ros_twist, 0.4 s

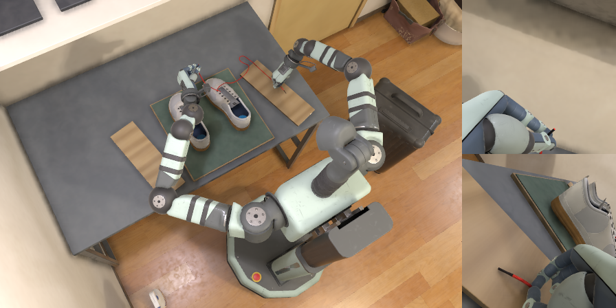R 545 -250 783, -1 0 -100, -15 99 0, 0, tips 15 34 91, 16 44 92, 6 37 53, -8 35 48. L 628 99 1080, 43 -84 -32, -90 -43 -9, 0, tips 11 -35 106, 14 -45 106, 5 -38 54, -8 -36 48. Base. Camera -35 456 2260, 26 -23 -94, -52 -85 6

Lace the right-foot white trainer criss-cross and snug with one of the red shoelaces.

right_twist: {linear: {x: 0.080, y: 0.067, z: 0.059}, angular: {x: 0.09, y: -0.01, z: -0.42}}
right_gripper: {position: 0.000}
right_thumb: {thumb_x: 0.000, thumb_y: 0.000, thumb_z: 0.000}
right_index: {index_x: 0.000, index_y: 0.000, index_z: 0.000}
right_middle: {middle_x: 0.000, middle_y: 0.000, middle_z: 0.000}
right_ring: {ring_x: 0.000, ring_y: 0.002, ring_z: -0.002}
left_twist: {linear: {x: 0.017, y: 0.169, z: -0.108}, angular: {x: 0.39, y: -0.22, z: -0.44}}
left_gripper: {position: 0.000}
left_thumb: {thumb_x: 0.000, thumb_y: 0.000, thumb_z: 0.000}
left_index: {index_x: 0.000, index_y: 0.000, index_z: 0.000}
left_middle: {middle_x: 0.000, middle_y: 0.000, middle_z: 0.000}
left_ring: {ring_x: 0.000, ring_y: 0.000, ring_z: 0.000}
cmd_vel: {linear: {x: 0.000, y: 0.000}, angular: {z: 0.000}}
